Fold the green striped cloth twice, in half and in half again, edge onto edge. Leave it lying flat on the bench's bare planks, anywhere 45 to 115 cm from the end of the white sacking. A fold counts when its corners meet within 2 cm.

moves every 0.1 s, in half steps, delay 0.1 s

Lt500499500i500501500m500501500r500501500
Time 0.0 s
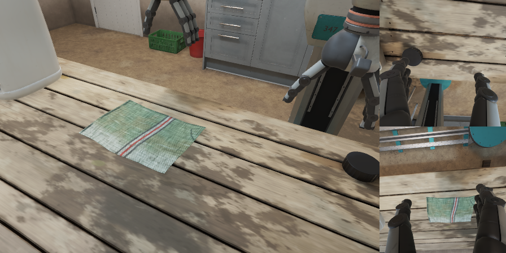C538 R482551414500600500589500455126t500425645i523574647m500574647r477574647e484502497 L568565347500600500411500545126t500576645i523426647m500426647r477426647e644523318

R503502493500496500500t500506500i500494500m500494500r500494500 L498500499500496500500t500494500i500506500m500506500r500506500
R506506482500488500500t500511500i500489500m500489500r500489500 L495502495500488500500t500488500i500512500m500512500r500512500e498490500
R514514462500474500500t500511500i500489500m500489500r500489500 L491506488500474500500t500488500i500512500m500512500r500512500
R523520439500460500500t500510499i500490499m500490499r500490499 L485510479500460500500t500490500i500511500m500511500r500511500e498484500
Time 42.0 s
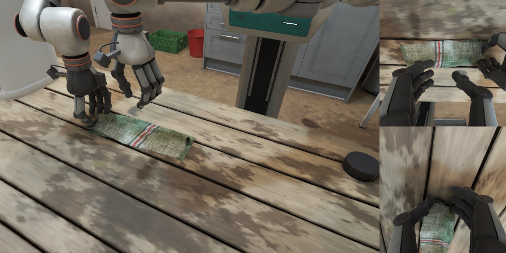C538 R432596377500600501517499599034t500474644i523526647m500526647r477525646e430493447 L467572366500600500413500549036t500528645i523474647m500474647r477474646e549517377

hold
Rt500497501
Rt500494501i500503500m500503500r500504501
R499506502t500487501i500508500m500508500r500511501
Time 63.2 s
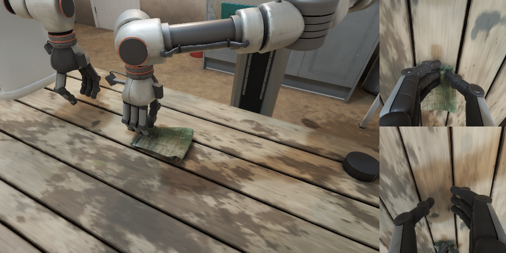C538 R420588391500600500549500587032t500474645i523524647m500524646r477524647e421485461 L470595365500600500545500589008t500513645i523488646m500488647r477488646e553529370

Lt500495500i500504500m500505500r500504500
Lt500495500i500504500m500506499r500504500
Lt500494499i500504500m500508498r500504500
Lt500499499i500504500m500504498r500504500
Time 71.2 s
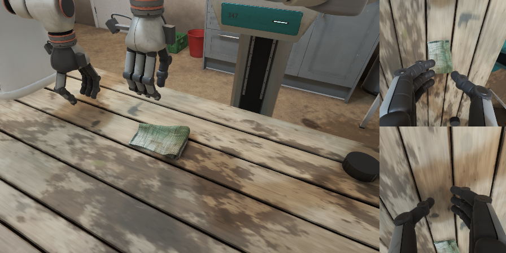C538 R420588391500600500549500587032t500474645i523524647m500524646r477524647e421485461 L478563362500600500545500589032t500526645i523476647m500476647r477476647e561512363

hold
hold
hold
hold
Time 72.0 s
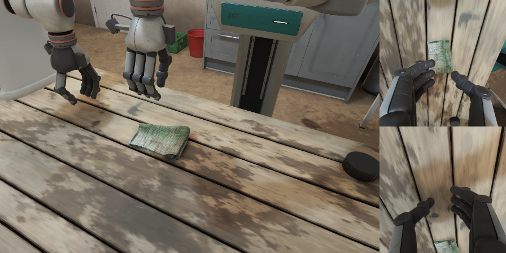C538 R420588391500600500549500587032t500474645i523524647m500524646r477524647e421485461 L478563362500600500545500589032t500526645i523476647m500476647r477476647e561512363

done
